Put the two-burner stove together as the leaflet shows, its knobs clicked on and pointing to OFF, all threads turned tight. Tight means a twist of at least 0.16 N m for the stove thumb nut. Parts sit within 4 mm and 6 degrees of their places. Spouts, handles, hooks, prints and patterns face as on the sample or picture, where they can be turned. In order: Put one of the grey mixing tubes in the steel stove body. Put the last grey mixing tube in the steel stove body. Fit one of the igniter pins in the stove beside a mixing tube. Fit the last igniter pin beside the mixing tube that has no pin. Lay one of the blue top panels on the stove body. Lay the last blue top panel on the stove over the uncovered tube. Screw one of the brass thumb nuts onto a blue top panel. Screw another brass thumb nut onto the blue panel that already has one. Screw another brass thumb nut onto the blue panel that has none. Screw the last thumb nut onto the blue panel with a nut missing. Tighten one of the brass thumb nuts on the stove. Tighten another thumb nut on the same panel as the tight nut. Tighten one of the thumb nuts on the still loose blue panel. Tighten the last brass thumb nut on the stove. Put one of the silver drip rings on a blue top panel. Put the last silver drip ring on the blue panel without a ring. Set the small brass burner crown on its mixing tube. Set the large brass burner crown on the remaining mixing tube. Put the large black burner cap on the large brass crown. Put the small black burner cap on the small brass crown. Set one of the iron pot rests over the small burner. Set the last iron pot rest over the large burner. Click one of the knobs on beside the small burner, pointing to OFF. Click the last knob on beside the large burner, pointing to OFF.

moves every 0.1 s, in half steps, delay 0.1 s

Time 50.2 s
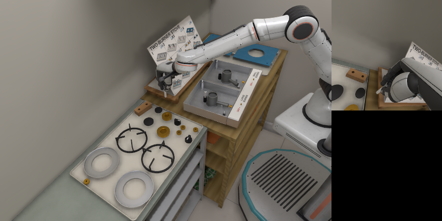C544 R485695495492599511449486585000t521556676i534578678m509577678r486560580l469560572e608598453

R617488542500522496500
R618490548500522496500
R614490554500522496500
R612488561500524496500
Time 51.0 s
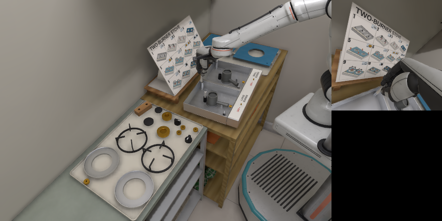C544 R532691517496599512477487597000t521556676i534578678m509577678r486560580l469560572e637582455

R592498586500524498500
R588506584500522498500
R573524571502518498500
R556538554502514498500
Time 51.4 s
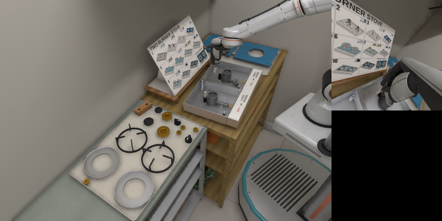C544 R552690535498599512493488599000t521556676i534578678m509577678r486560580l469560572e644581458

R534542534502510498500
R515534515
R504520504
hold
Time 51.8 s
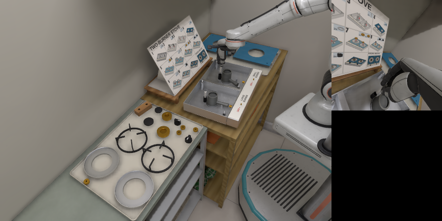C544 R562699545500599512502488599000t521556676i534578678m509577678r486560580l469560572e642582461

hold
hold
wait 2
R502504500500500502500
R502510500498500504500
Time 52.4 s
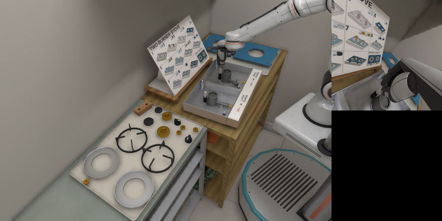C544 R562700545501599512502488599000t521556676i534578678m509577678r486560580l469560572e641582461

R502514500
R502510500
R502510500
R502508500
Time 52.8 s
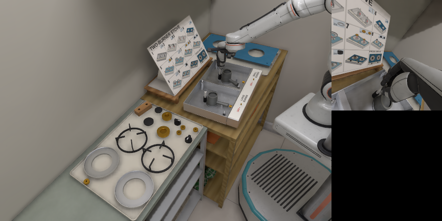C544 R562702545499599512502489599000t521556676i534578678m509577678r486560580l469560572e640582462

hold
hold
R504498500498500500500
hold
